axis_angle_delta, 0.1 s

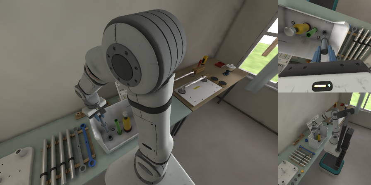R 383 131 325, 0 0 -100, -36 93 0, 20. Base. Head -32 45. Camera -7 107 848, 60 -37 -71, -53 -85 0

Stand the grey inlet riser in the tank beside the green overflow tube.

position: 0.0 0.0 -4.5; rotation: 0.00 -0.50 0.86 0.3; gripper: 0.0
base: 0.0 0.0 0.0
head: 0.1 0.0
